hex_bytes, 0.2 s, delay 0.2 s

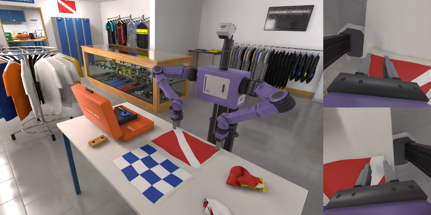R 136 742 1272, 0 100 0, 71 0 70, 36. L 409 743 1011, 0 100 1, -71 0 -70, 36. Base. Camera 776, 1 41 91, 100 -2 0

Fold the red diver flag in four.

80280683E8008008009DE8038058488008008009E1800800800
